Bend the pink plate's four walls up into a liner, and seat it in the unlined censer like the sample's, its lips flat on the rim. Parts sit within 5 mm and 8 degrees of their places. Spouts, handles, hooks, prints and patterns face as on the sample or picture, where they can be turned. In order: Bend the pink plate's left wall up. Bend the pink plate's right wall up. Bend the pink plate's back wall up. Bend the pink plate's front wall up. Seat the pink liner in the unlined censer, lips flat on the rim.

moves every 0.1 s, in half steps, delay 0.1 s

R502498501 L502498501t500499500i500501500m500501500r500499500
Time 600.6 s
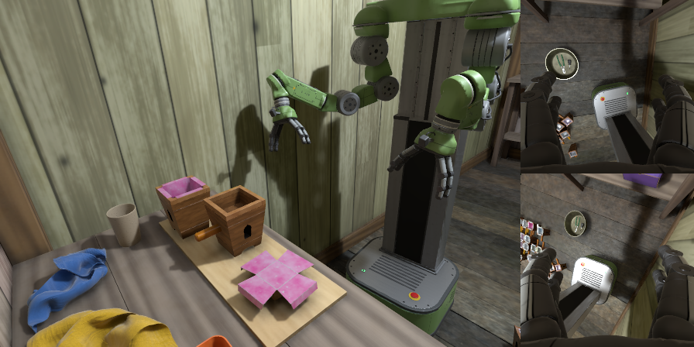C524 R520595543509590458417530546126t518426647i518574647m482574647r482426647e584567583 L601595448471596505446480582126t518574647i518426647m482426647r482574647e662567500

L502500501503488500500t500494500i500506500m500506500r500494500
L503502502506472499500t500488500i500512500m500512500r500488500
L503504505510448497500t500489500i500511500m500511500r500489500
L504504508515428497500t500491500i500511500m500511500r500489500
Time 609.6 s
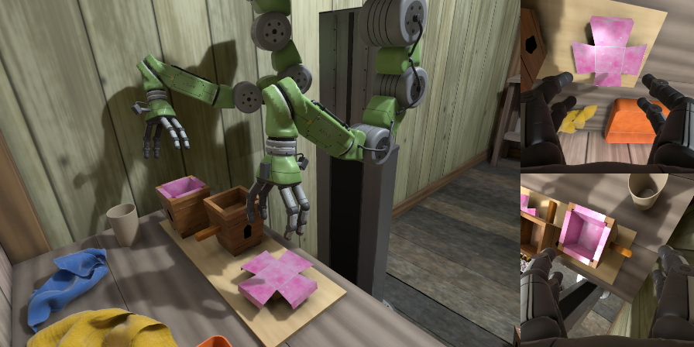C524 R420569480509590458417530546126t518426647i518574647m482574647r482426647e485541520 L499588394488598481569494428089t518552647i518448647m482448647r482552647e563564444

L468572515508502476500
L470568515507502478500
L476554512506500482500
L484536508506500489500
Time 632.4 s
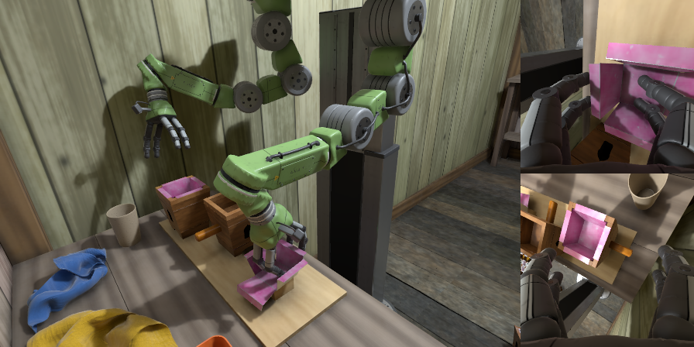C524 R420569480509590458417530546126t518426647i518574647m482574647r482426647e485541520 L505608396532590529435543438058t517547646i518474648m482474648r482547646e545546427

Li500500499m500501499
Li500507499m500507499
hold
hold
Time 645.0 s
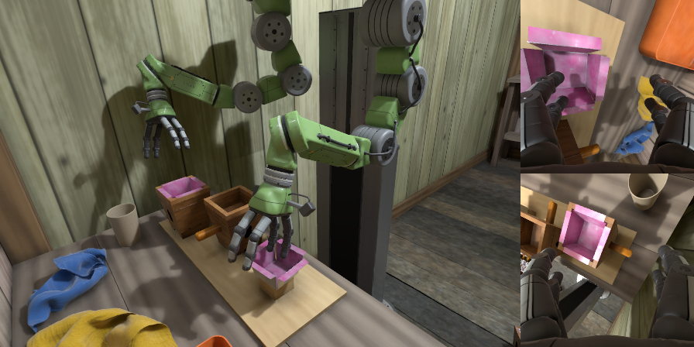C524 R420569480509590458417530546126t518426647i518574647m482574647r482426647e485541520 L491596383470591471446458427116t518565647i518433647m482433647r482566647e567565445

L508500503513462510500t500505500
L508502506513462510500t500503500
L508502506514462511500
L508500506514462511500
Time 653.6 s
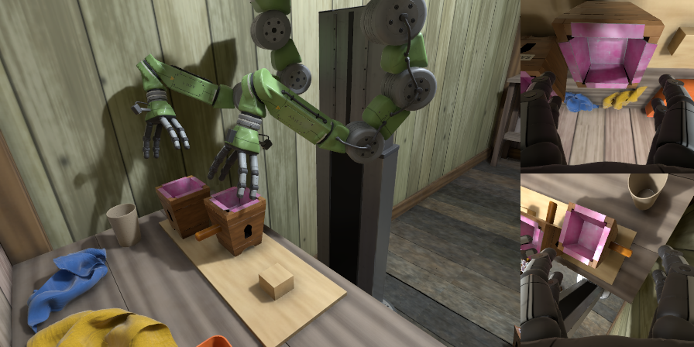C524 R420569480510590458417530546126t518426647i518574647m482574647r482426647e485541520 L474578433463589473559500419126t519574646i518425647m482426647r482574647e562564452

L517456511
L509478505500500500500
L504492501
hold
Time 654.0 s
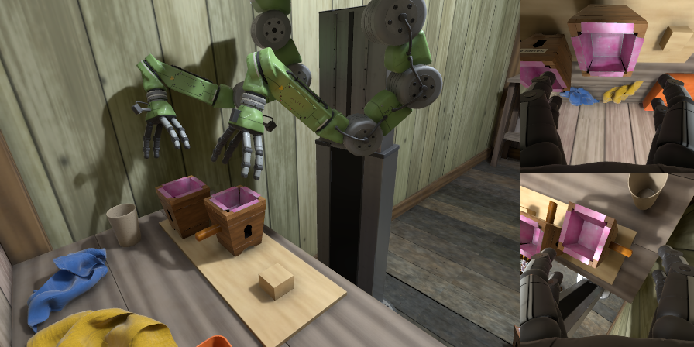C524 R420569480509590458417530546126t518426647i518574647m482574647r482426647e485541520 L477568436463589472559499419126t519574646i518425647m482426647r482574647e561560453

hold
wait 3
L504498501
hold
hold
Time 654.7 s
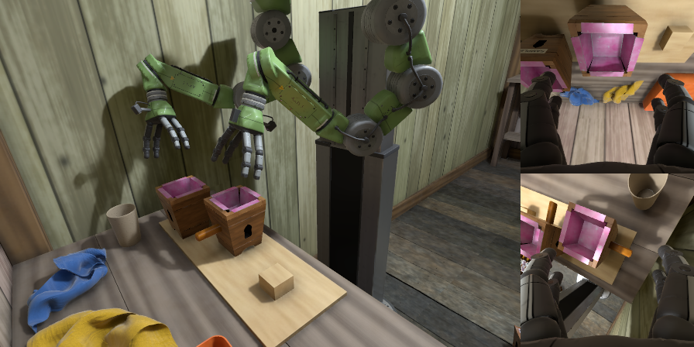C524 R420569480509590458417530546126t518426647i518574647m482574647r482426647e485541520 L477568436463589472559499419126t519574646i518425647m482426647r482574647e561560453

hold
L503502500500506497500t500494500i500506500m500505500r500495500
L503504500501512496500t500488500i500512500m500511500r500489500
L501504498499520494500t500488500m500511499r500490499
L501506498498524493500t500491500i500510499m500510499r500490499
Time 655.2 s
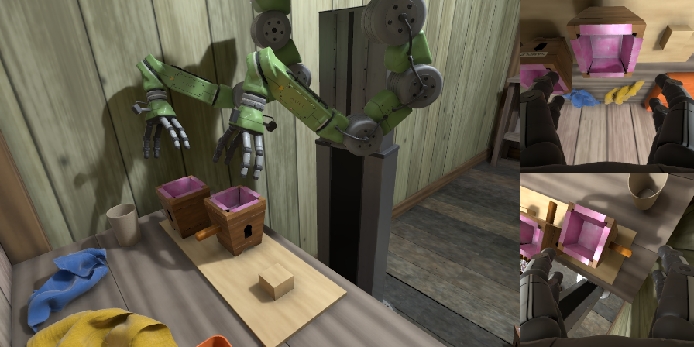C524 R420569480509590458417530546126t518426647i518574647m482574647r482426647e485541520 L477569436464589474555498417119t519567647i518432647m482432647r482568647e561560452

L501506498499526492500t500494500i500510499m500510499r500490499
L501506498499526492500t500496500i500511500m500512500r500488500
L501508498499526492500t500495500i500512500m500512500r500488500
L501508498499526492500t500494500i500512500m500513500r500488500
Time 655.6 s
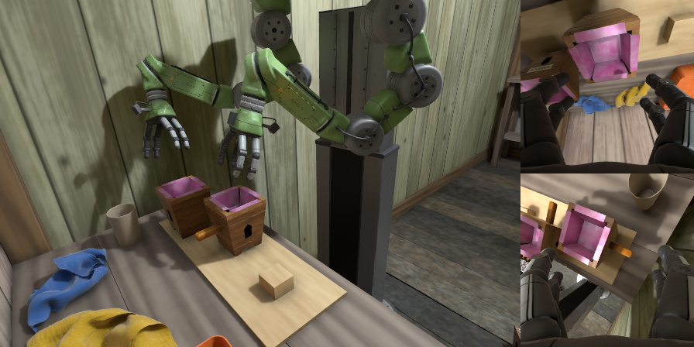C524 R420569480509590458417530546126t518426647i518574647m482574647r482426647e485541520 L477570435465591479539495408096t519557647i518446646m482446646r482554646e561559452

L500506497499526492500t500493500i500512500m500512500r500488500
L501506498499526492500t500492500i500512500m500512500r500488500
L501506498499526492500t500491500i500512500m500512500r500488500
L501506498499526492500t500491500i500512500m500512500r500488500
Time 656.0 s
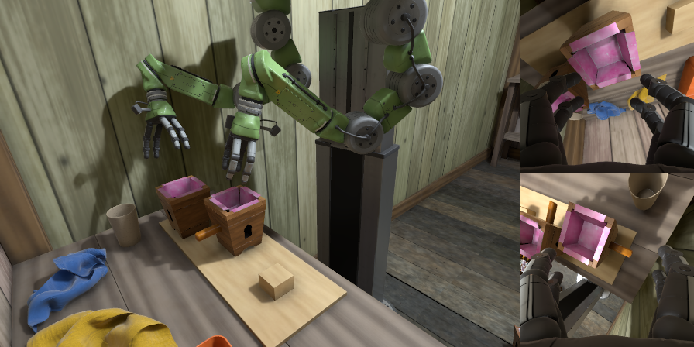C524 R420569480509590458417530546126t518426647i518574647m482574647r482426647e485541520 L476572435467593485521492403073t519549647i518460647m482461647r482540647e560557451

L500508497497526490500t500491500i500510500m500506500r500490500
L500508497497528490500t500489500i500505500m500505500r500495500
L501506498499528492500t500488500i500504500m500504500r500497500
L501506498499526492500t500499500m500502500r500498500
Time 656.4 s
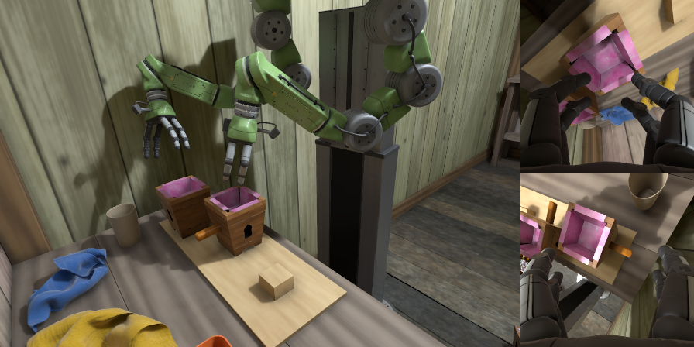C524 R420569480509590458417530546126t518426647i518574647m482574647r482426647e485541520 L476574435472595490501490401049t519537647i518472647m482471647r482528647e558555450

L501506498499526492500t500494498i500512497m500512497r500488497
L501506498499526492500t500497500i500501500m500501500r500499500
L501508498499526492500t500494499i500505499m500505499r500495499
L500508500499526492500t500488497i500513496m500513496r500487496
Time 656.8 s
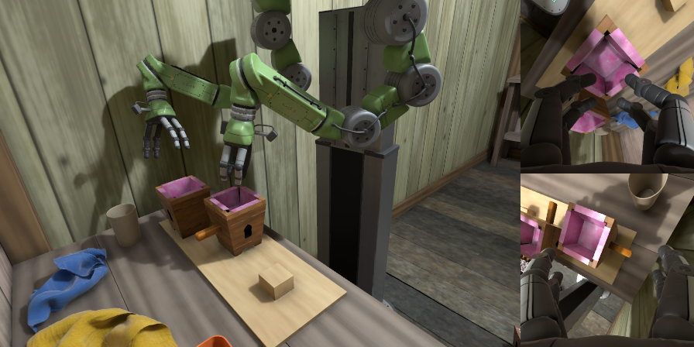C524 R420569480509590458417530546126t518426647i518574647m482574647r482426647e485541520 L476575435476597494481490402034t519529646i518479645m482479645r482521645e557553449

L500506500499526492500t500498500i500496501m500497501r500504501
L501506498499526492500m500493502
L501508498499526492500t500505502
L500506497499526492500
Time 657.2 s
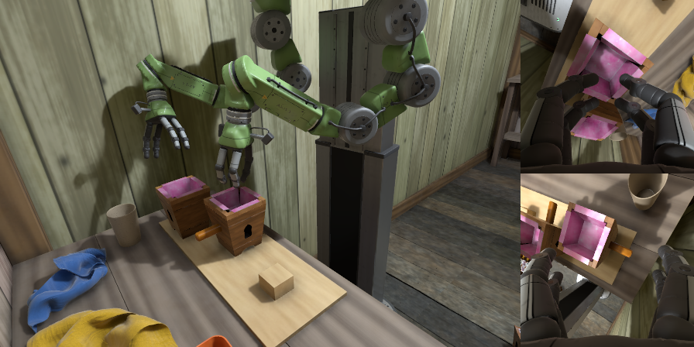C524 R420569480509590458417530546126t518426647i518574647m482574647r482426647e485541520 L475577435482598498462491408030t519524646i518478646m482479646r482522646e554550448

L498506499499526492500
L498506499498526493500
L501508498499526492500
L501508498497526490500
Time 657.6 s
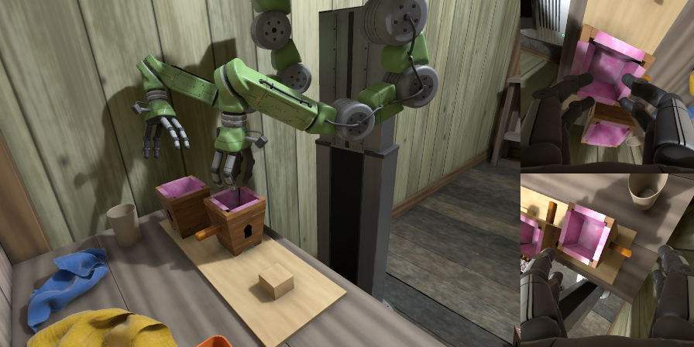C524 R420569480509590458417530546126t518426647i518574647m482574647r482426647e485541520 L475579434488599500445493417036t519526646i518474647m482475647r482526647e552548448

L501508498497526490500
L500506500499526492500
L500506500499526492500
L501508498499526492500
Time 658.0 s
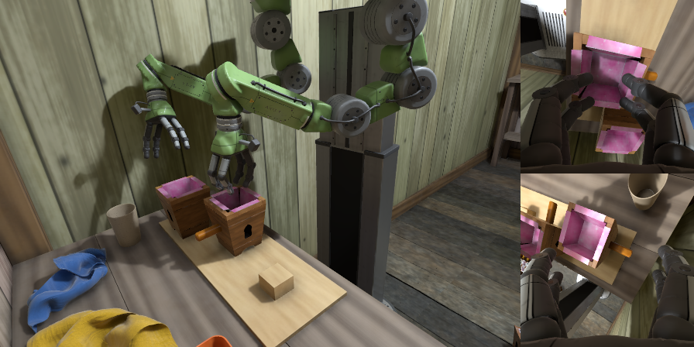C524 R420569480509590458417530546126t518426647i518574647m482574647r482426647e485541520 L475581434495600500430497429036t519526646i518474647m482475647r482526647e549544447

L501514498499520494500
L503520500500514497500
L503524500
L503524500
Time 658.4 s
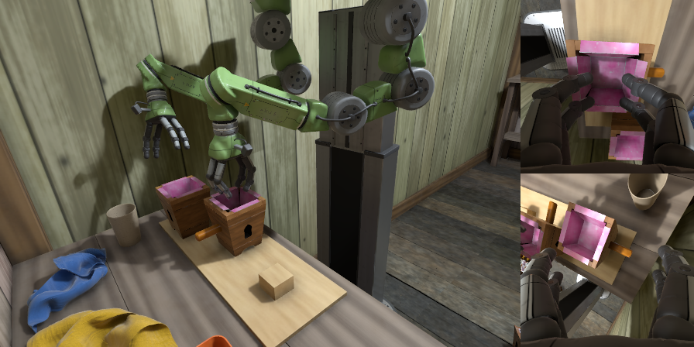C524 R420569480509590458417530546126t518426647i518574647m482574647r482426647e485541520 L474584434500600500420500440036t519526646i518474647m482475647r482526647e547543447

L503522500500500500500
L503518500
L502514501
L502510501
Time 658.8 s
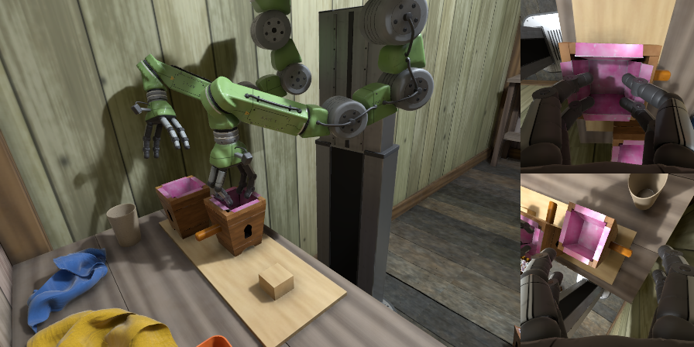C524 R420569480509590458417530546126t518426647i518574647m482574647r482426647e485541520 L474588434500600500420500441036t519526646i518474647m482474647r482526647e548546447

L503506500
hold
hold
hold
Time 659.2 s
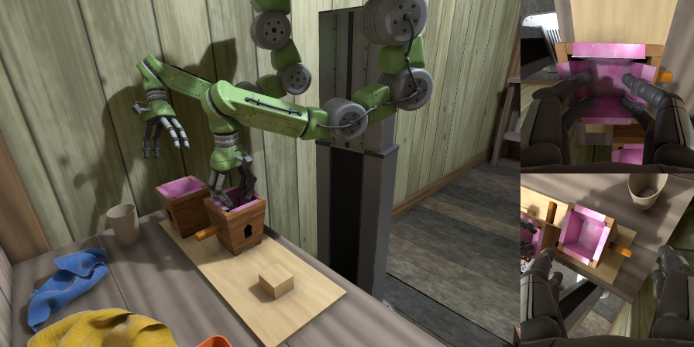C524 R420569480509590458417530546126t518426647i518574647m482574647r482426647e485541520 L474590434500600500420500441036t519526646i518474647m482474647r482526647e548547447

Lt500506500i500494500m500494500r500506500
Lt500511500i500489500m500488500r500511500
hold
hold
Li500496500r500504500
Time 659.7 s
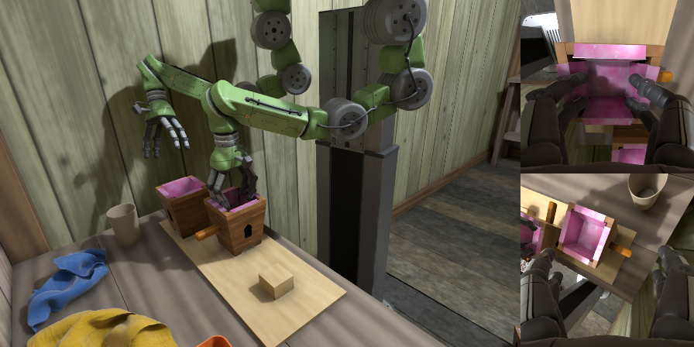C524 R420569480509590458417530546126t518426647i518574647m482574647r482426647e485541520 L474590434500600500420500441054t519536646i518466647m482466647r482535647e548547447

Li500496500m500496500r500503500
Li500496500m500496500r500503500
Li500495500m500495500r500504500
hold
Lr500504500
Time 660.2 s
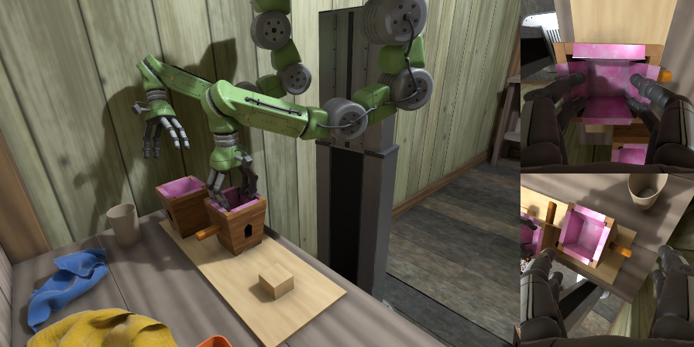C524 R420569480509590458417530546126t518426647i518574647m482574647r482426647e485541520 L474590434500600500420500441057t519537646i518464647m482464646r482536647e548547447

hold
Li500495500m500495500
Lr500505500
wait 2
L504492501t500495500i500504500m500504500r500496500
L504480501499500502500
L508466503495500506500t500495500i500505500m500505500
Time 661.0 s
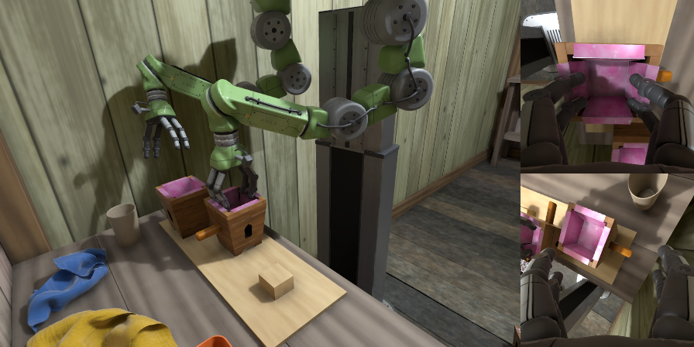C524 R420569480509590458417530546126t518426647i518574647m482574647r482426647e485541520 L474589434500600500420500441054t519534647i518465646m482465646r482535646e548547447

L511456506491500511500t500495500i500505500m500505500r500495500
L515450510485500519500i500505500m500505500r500496500
L519448515480500525500t500494499i500509499m500508499r500491499
Re498502499 L523450516478500528500t500499500i500501500m500501500r500499500e562510518
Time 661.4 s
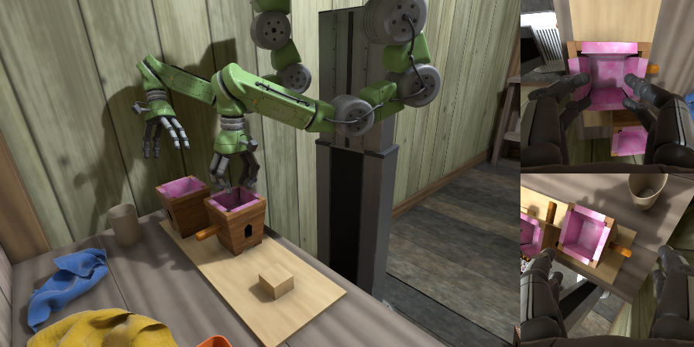C524 R420569480510590458417530546126t518426647i518574647m482574647r482426647e485541520 L476580435490599492420487441042t519529647i518471646m482471646r482529646e552546449

L523452516479500530500i500500501m500500501r500500501
L517462511484500523500i500498501m500498501r500502501
L512474507489500514500i500499500
L506486502492500507500
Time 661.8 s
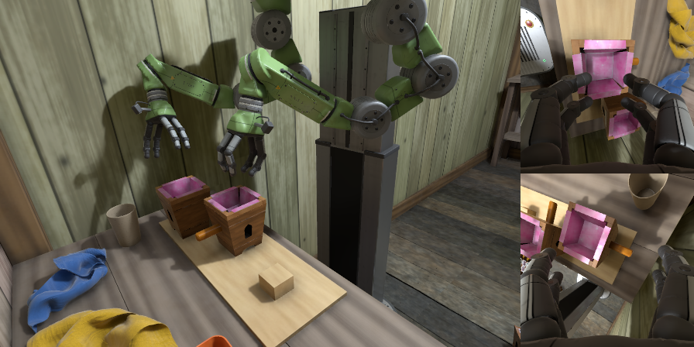C524 R420569480509590458417530546126t518426647i518574647m482574647r482426647e485541520 L479571437472594479425465444040t519528646i518472647m482472647r482528647e564548452

hold
L502500501500500500500
hold
Lt500512500i500489500m500490500r500510500
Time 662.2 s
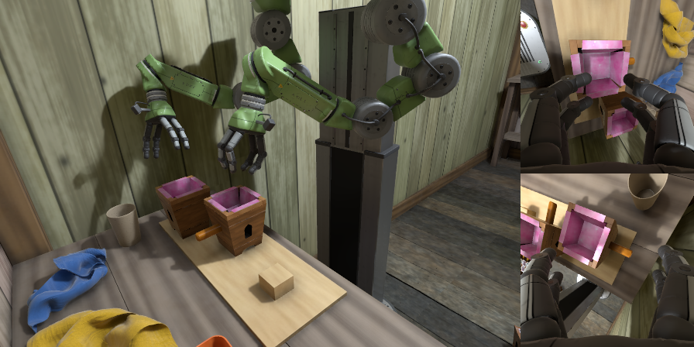C524 R420569480510590458417530546126t518426647i518574647m482574647r482426647e484541520 L479570437470593477425462445040t519528647i518472646m482472647r482528647e566549452

Lt500522500i500486501m500486501r500514501
Lt500516501i500486501m500486501r500514501
Lt500509501i500486500m500486500r500514500
Lt500504502i500488500m500488500r500512500
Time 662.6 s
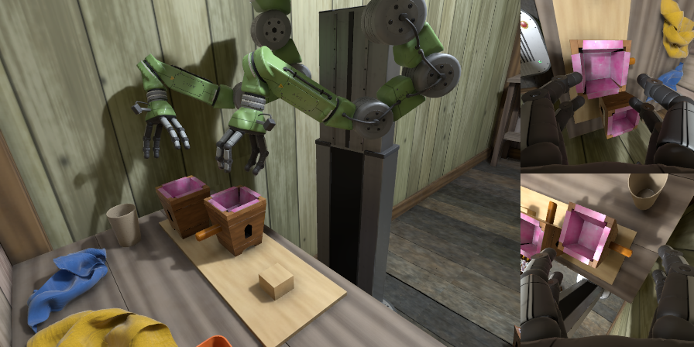C524 R420569480509590458417530546126t518426647i518574647m482574647r482426647e485541520 L480570438470593477425462445073t519547647i518458648m482458648r482542648e566549452

Lt500505501i500491500m500490500r500510500
Lt500506501i500494500m500493500r500507500
Lt500506500i500495500m500494500r500506500
Lt500506500i500495500m500495500r500505500
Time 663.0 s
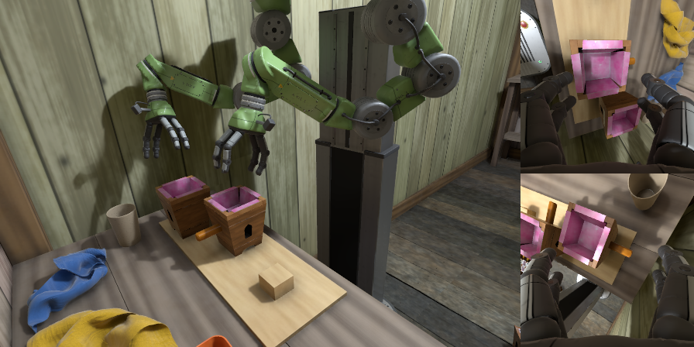C524 R420569480509590458417530546126t518426647i518574647m482574647r482426647e484541520 L479570438470593477425462445090t519553649i518447648m482447648r482553648e566549452

Lt500506500m500495500r500505500
Lt500505500i500496500m500496500r500504500
Lt500505500m500496500r500504500
Lt500505500i500497501m500496500r500504500
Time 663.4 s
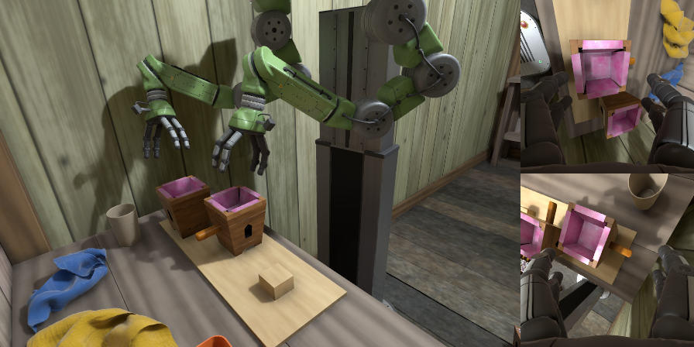C524 R420569480509590458417530546126t518426647i518574647m482574647r482426647e485541520 L479570438470593477425462445102t519560649i518442648m482441648r482559648e566549452

Lt500505500i500497501m500496500r500504500
Lt500505499i500497500m500496500r500504500
Lt500506499i500495500m500496500r500504500
Lt500506499i500495500m500496500r500504500
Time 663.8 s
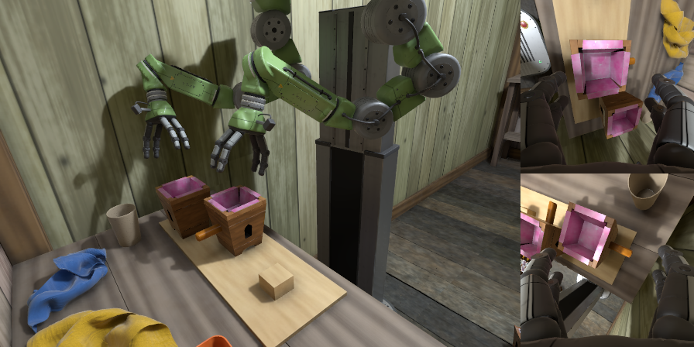C524 R420569480509590458417530546126t518426647i518574647m482574647r482426647e484541520 L479570438470593477425462445113t519567648i518438648m482436648r482564648e566549452

Lt500505499i500495500m500496500r500504500
Lt500504498i500495499m500496499r500504499
Lt500502499i500495499m500495499r500505499
Li500495499m500495499r500505499
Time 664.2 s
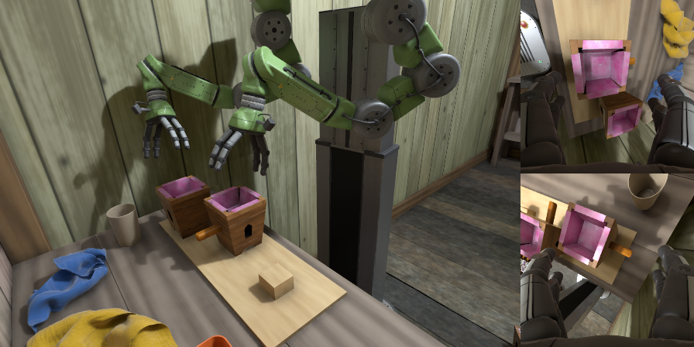C524 R420569480509590458417530546126t518426647i518574647m482574647r482426647e484541520 L479570438470593477425462445126t519573647i518432648m482431648r482569648e566549452

Li500495499
hold
hold
hold
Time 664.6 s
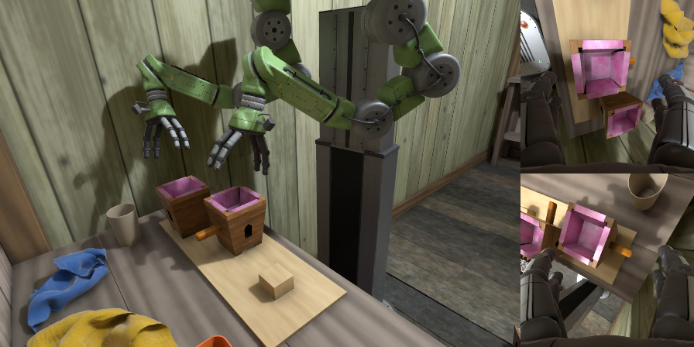C524 R420569480509590458417530546126t518426647i518574647m482574647r482426647e484541520 L479570438470593477425462445126t519574646i518426647m482426647r482574647e566549452

hold
hold
hold
hold
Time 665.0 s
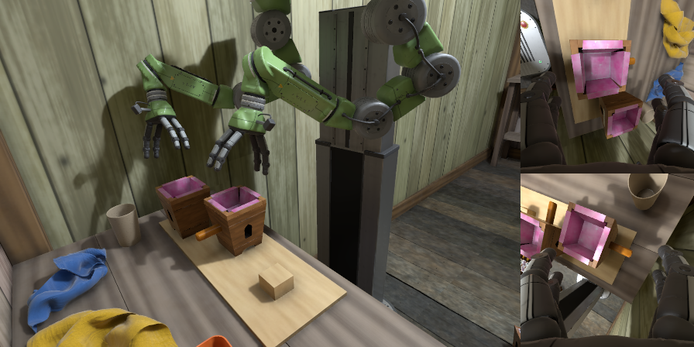C524 R420569480509590458417530546126t518426647i518574647m482574647r482426647e484541520 L479570438470593477425462445126t519574646i518426647m482426647r482574647e566549452

done
